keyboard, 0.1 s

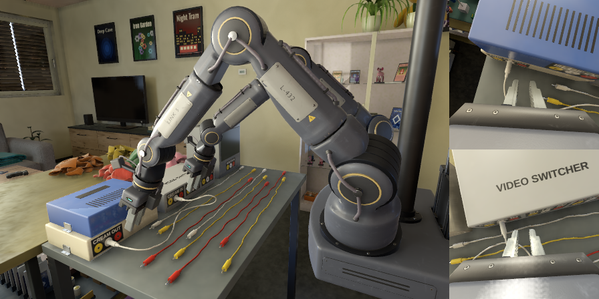R -119 351 883, -32 91 25, 61 0 79, 21. L -248 353 636, -38 91 13, 32 0 95, 21. Base. Camera 1180, 0 24 97, 100 2 0

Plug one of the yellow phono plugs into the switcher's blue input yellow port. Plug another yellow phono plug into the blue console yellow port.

R> d11 w16 e3 L> d3 w4 q4
